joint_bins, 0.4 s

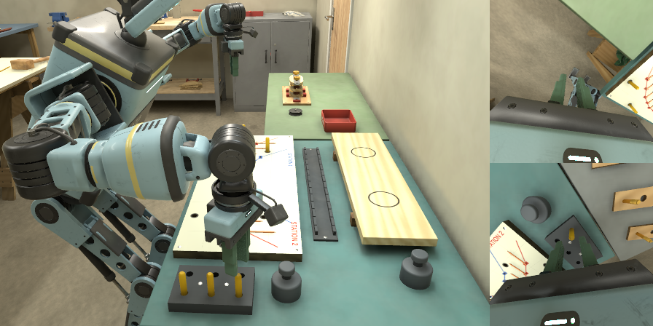R joints 141 80 -107 84 -86 95 -152, 463 -584 939, 0 1 -100, -41 -91 -1, 30. L joints 139 81 -84 126 108 -108 68, 362 378 1023, -1 0 -100, 34 -94 0, 21. Torso joints 365. Base. Camera 531 -1129 1406, -8 89 -45, 100 8 -2

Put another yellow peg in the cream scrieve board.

127 128 127 127 128 126 127 70 128 128 128 128 128 128 128 48 128 128 128 128
